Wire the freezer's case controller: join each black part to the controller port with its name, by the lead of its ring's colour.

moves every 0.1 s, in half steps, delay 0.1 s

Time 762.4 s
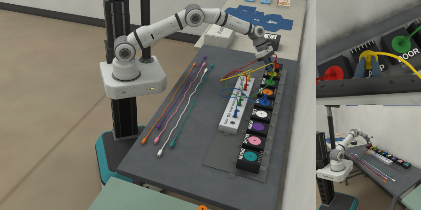C536 R664732644543580459430501428013e551658658

R499528498
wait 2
R499520498
R499512498
R499504498
R499498498
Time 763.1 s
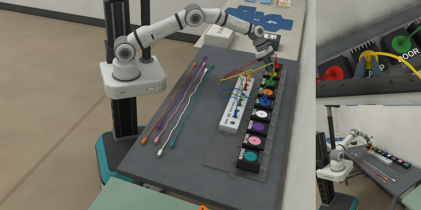C536 R664732644543580459430501428013e551658658

R499496498
hold
hold
R499496498500500500517
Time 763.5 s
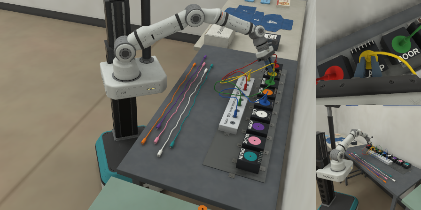C536 R664732644542581460430500428013e551658658

hold
hold
hold
R499500503
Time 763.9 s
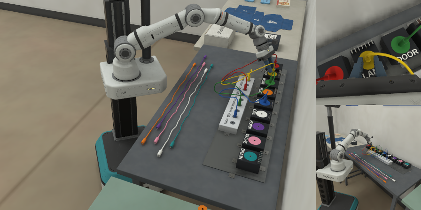C536 R664732643542581460430500428029e551658658

R497496504
R494488506
R486474512
R479458520
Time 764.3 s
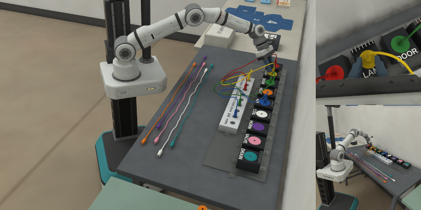C536 R663731644542581460430500428030e550657658

R470440528
R462424534501500502500
R446418543505500504500
R432424546508500510500
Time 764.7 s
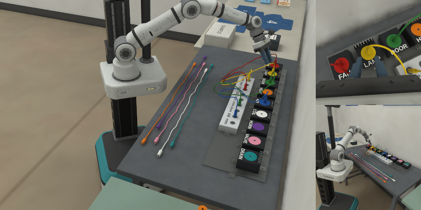C536 R657719650542581460430500428030e544647661

R417438548512502514500
R404454550518504520500
R400472546525510525500
R399486541530516529500
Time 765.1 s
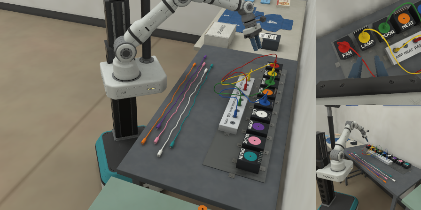C536 R640705660534588467429500429030e532632662

R409494534535526531500
R419494526540536531500
R426496520543542529500
R433498516547546527500
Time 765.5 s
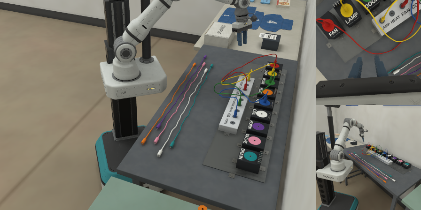C536 R620703667510599486418501443030e525625660

R435498515551548522500
R439498513552548520500
R438502511553548514500
R440510510553548510500
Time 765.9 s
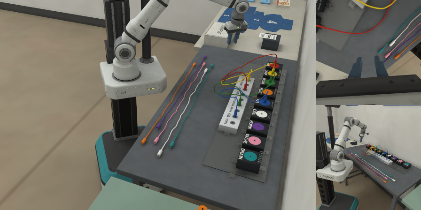C536 R606702671495598521404501474030e520620653

R440526510553546505500
R441544509553544501500
R444566510550542496500
R447580508545540494500
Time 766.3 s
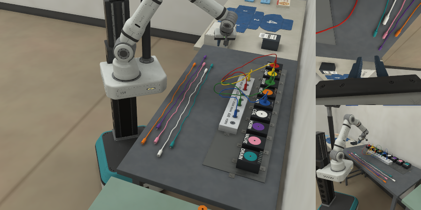C536 R593708673505582558400500508030e511614645

R455590506536536492500
R466592505527528492500
R476582502518518495500
R487566500511510496500
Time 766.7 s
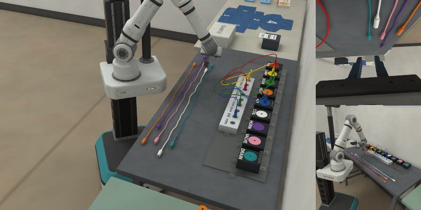C536 R584726675526562574406500533030e513616640

R494546501
R498530501502502499500
R498516501
R500506500
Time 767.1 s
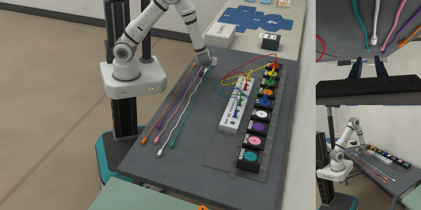C536 R582737675531557576407500538030e521622638

hold
hold
R502502508500500500492
R507506517500498500500
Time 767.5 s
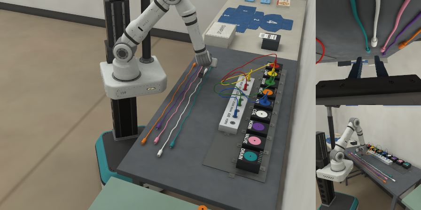C536 R582738675531557576408500538030e522622638

R513514532
R518518541500498500500
R518522541500498500500
R514524534500498500500
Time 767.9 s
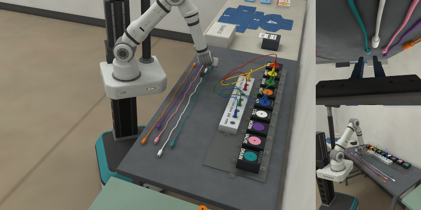C536 R585741682530557576407500536022e525625641

R511522524
R505520513
R501516506
R502510504
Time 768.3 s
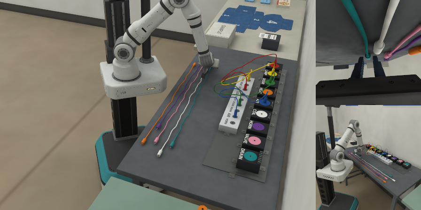C536 R587746687530557577407500536022e530629644

R501504502
hold
R500500500
hold
R500500500500500500479
hold
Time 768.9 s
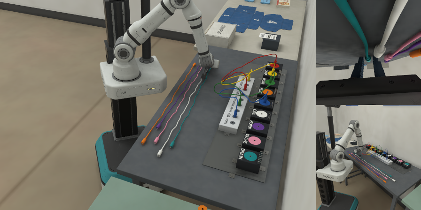C536 R587747687530557577407500536022e531630644

hold
hold
hold
hold
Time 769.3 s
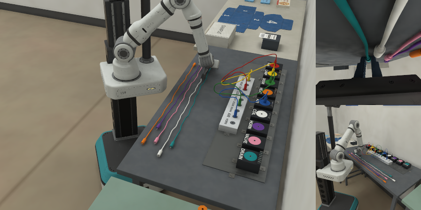C536 R587747687530557577407500536012e531630644

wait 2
R500490500
R499478498498498501500
R500464491496494502500
R501452481492490502500
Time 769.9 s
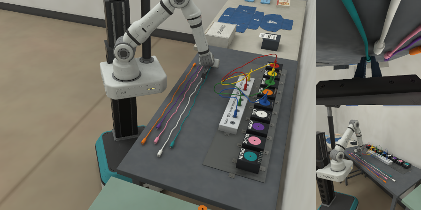C536 R587745687529558576407500536011e529628644

R502436462489482504500
R502422444482472505500
R504418425473462505500
R503418409466456505500
